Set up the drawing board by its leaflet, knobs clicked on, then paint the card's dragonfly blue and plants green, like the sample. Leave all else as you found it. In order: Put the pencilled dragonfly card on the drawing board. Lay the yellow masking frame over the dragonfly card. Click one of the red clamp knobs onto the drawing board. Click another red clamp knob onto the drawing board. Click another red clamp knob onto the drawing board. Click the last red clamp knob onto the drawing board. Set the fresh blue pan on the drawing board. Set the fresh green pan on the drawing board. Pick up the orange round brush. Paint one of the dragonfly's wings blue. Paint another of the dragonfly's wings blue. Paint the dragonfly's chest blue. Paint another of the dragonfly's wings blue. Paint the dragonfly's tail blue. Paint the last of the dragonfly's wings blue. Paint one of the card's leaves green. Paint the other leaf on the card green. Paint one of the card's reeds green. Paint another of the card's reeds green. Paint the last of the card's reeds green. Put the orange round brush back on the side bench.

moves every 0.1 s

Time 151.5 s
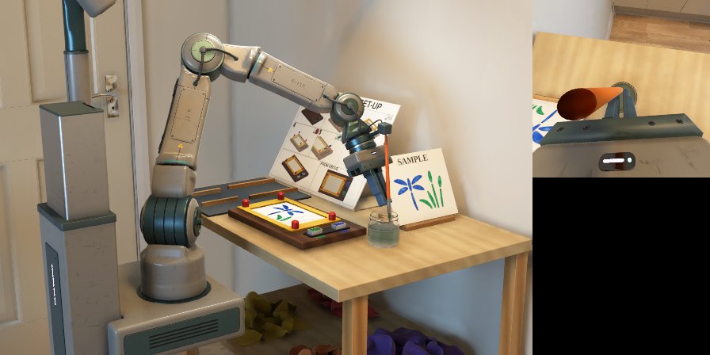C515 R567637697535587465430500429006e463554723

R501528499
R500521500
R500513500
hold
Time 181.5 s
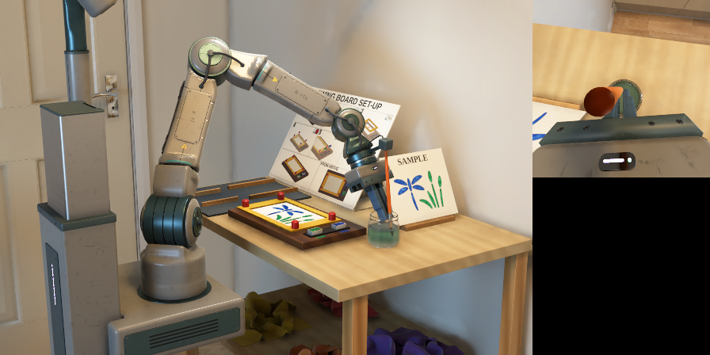C515 R567644697536587465430500428006e466557726

R497499497
R506500507
R503501503
R494500493
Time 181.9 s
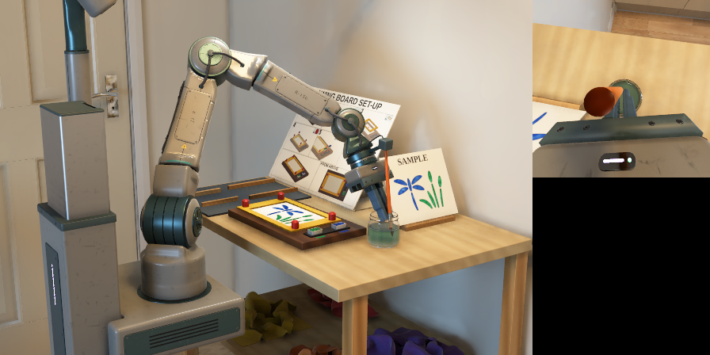C515 R567644697536587465430500429006e466557726

R494500494
R501500502
R504491504
R502479502
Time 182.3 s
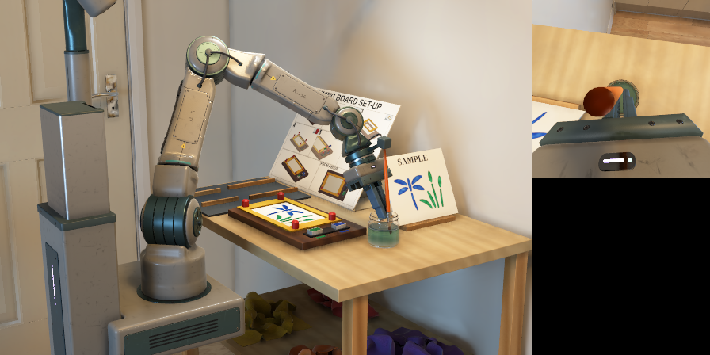C515 R567642697536587465430500428006e465556725

R499470501
R498468501
R498468502
R498471501
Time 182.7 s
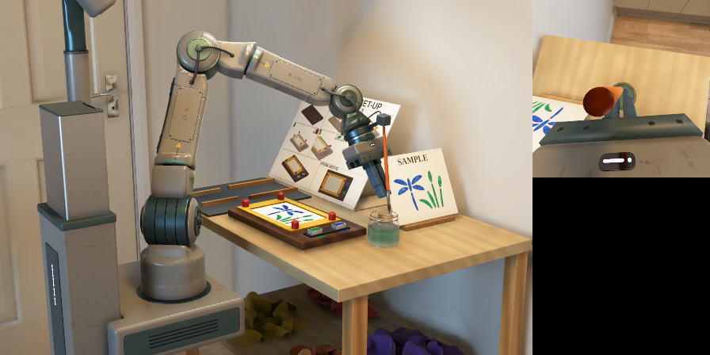C515 R566629697536587466430501428006e461553721

R499482501
hold
hold
hold
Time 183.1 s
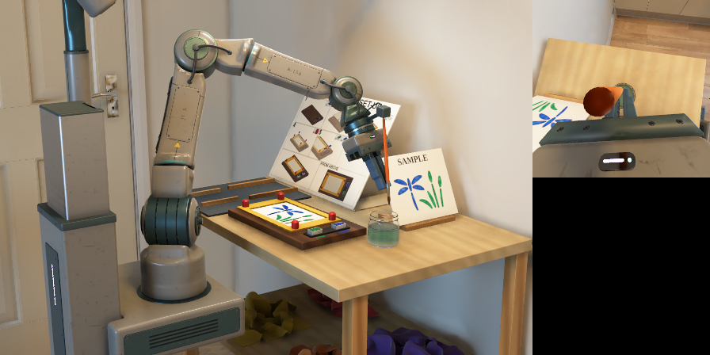C515 R566626698536587465430500428006e460552720

R497491506497494504500
R495482513493487508500
R494483516490478513500
R494491514487473517500
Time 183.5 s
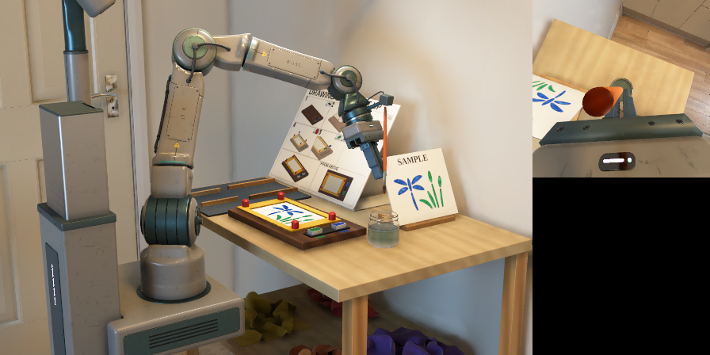C515 R564621702532588464449484416006e459551717

R495497512485469520500
R495499513485468520500
R495500513485468520500
R495500512485468520500
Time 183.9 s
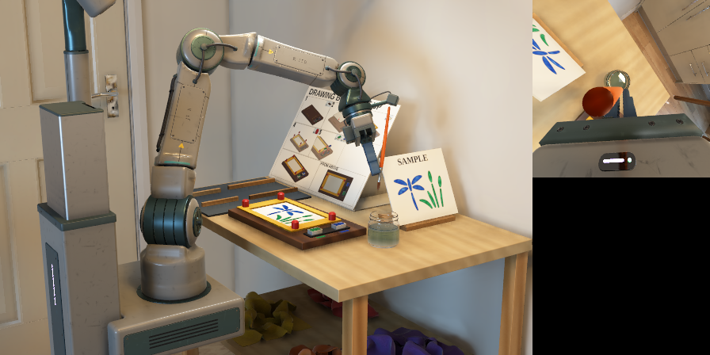C515 R562620708525587458498457410006e462550716

R495500512484467520500
R495499511484467520500e505504506
R495499511485468520500e504504507
R496499512485468520500
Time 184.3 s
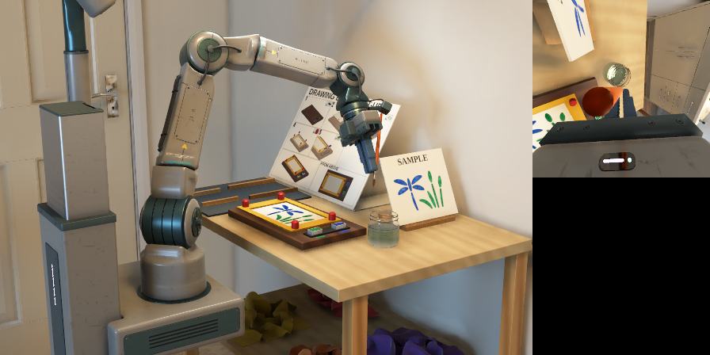C515 R560620712521584450550446432006e464552717

R497499512485468520500
R496500512484467520500
R496499512484467520500
R497499512485468520500
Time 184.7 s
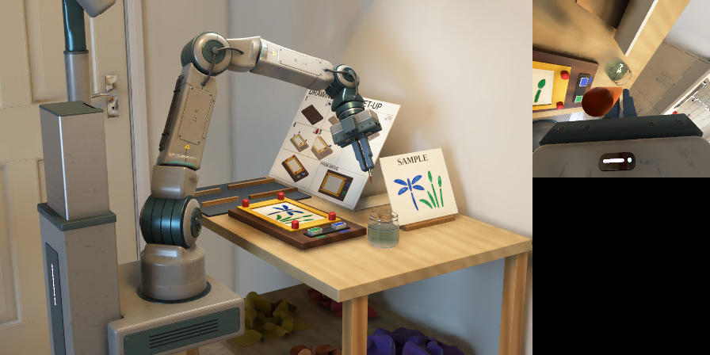C515 R559619717523578442587456476006e466552718

R497499512485468520500
R497502512485468520500
R496511514486470518500
R496523516488474516500
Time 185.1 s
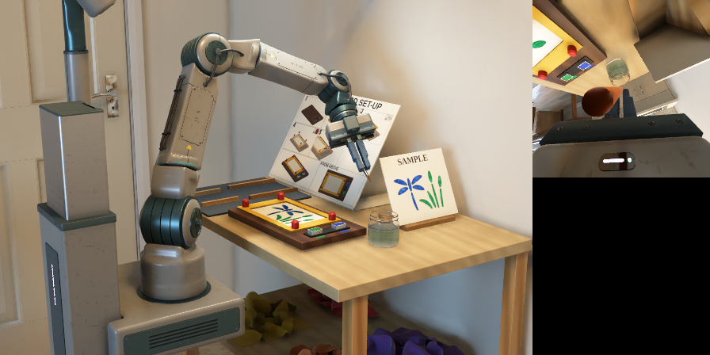C515 R557622723529573438596482523006e466553719

R496535517491481512500
R496542516494487508500e503512521
R496545515496490506500e503514523
R496544514497492504500
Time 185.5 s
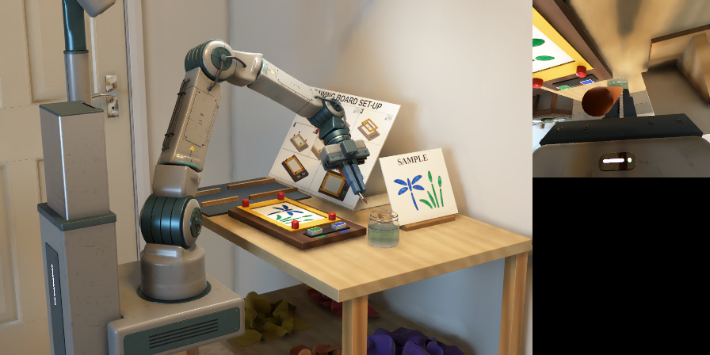C515 R556637728532571437592495540006e467557727

R497539512498494503500
R497533510498495503500
R498523506
R499514502
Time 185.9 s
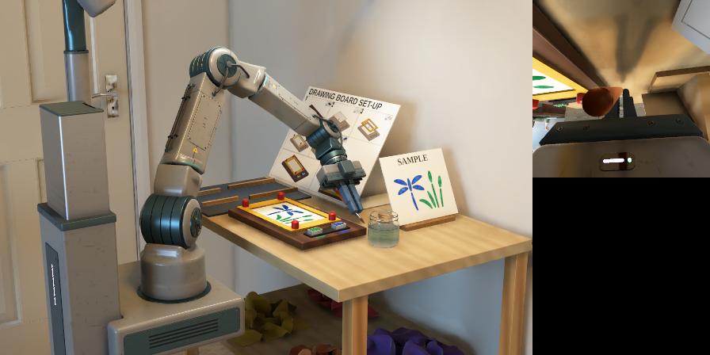C515 R555651733533570437589500546006e469563734

R500508500
R500507500
R500506500
R500506500
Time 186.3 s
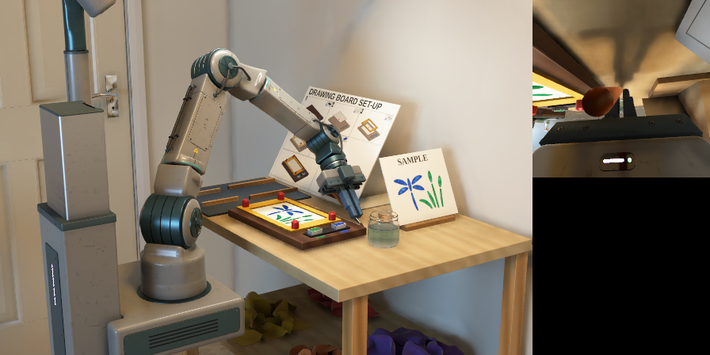C515 R555654733533570437589500546006e470564735

R500506500
R500507500
R500506499
R500505499
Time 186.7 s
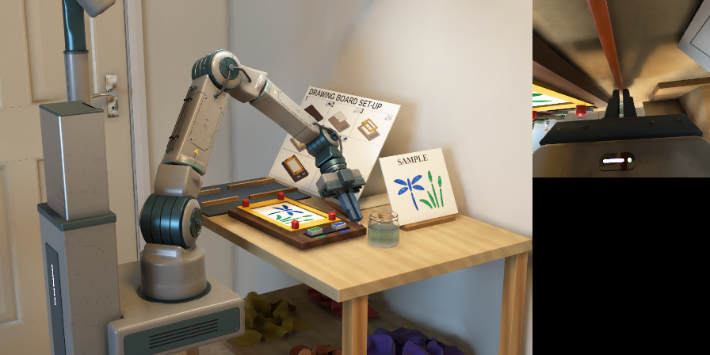C515 R555656733533570437589500546006e470565736

hold
hold
hold
R501501500500500500520
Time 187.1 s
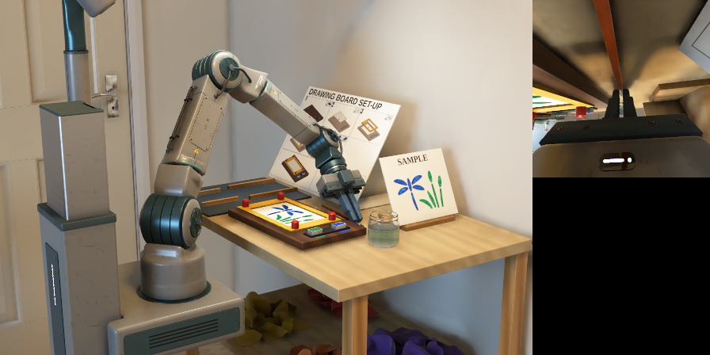C515 R555656733533570437589500546006e471565736

hold
hold
hold
R499494500
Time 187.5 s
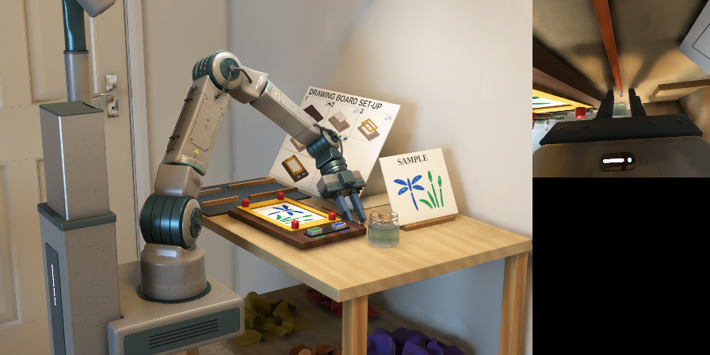C515 R555657733533570437589500546026e471565736

R499486499
R498478498
R496475497
R490470494
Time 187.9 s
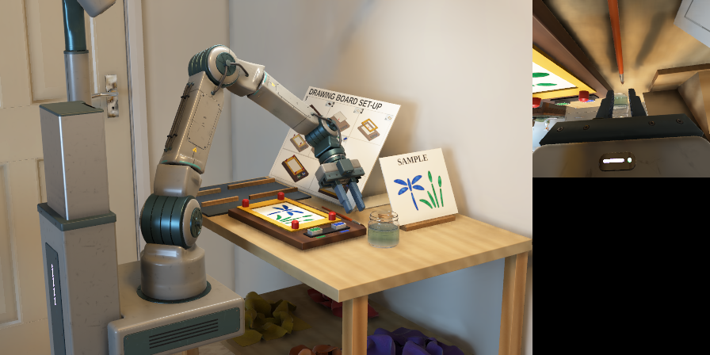C515 R553648732533570437589500546026e469561732

R482463490
R476458486
R473456484e477475462
R475461485e480480464
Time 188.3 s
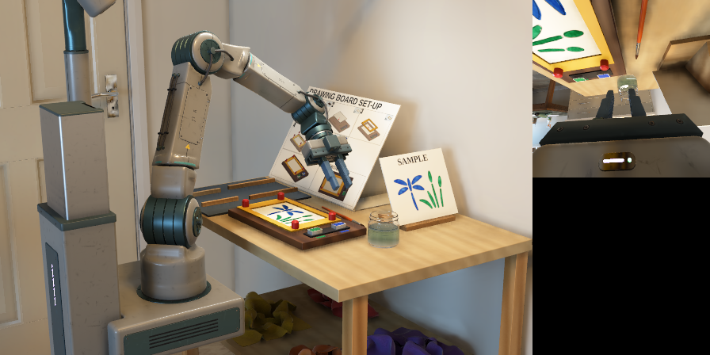C515 R544631726534571438588499547026e461552719

R480469488
R488481492
R495491497
hold
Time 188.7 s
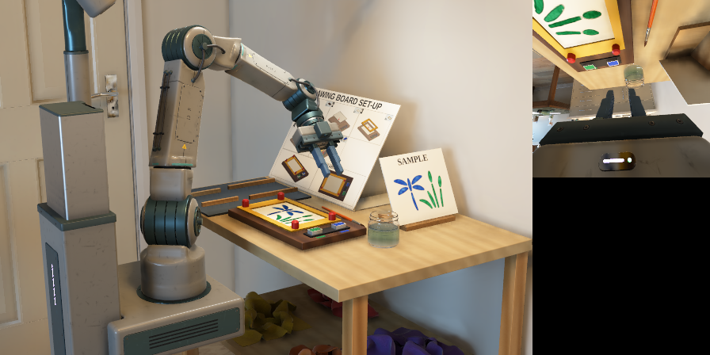C515 R539624724533570437589499547026e457547710

R500500501500500501500
hold
hold
hold
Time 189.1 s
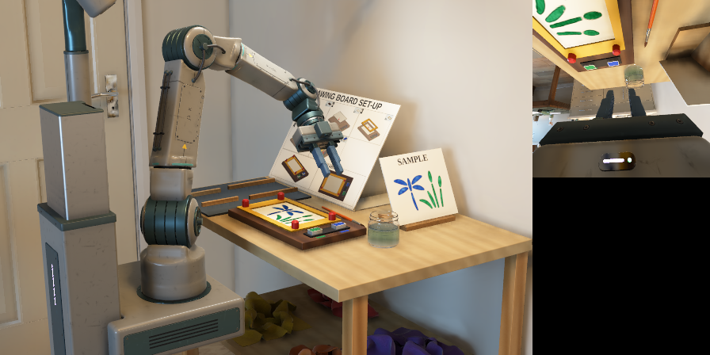C515 R539624724533571437589500547026e457547710

hold
hold
hold
hold
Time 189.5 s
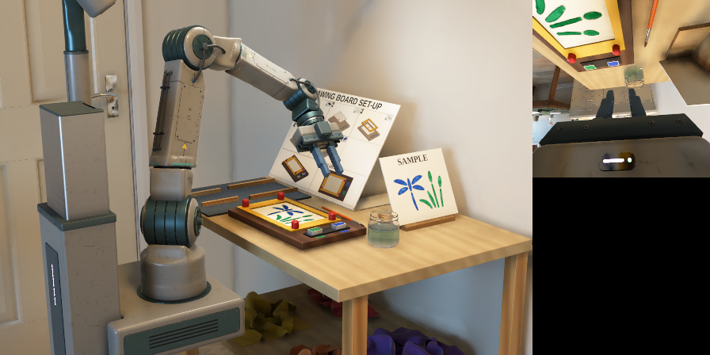C515 R539624724533571437588500547026e457547710

hold
hold
hold
hold
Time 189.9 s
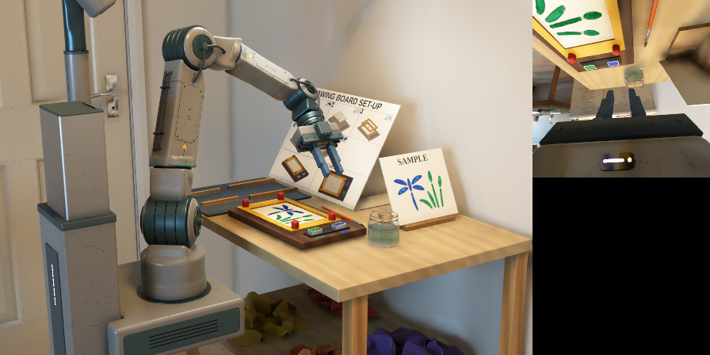C515 R539624724533571437588500547026e457547710

hold
hold
hold
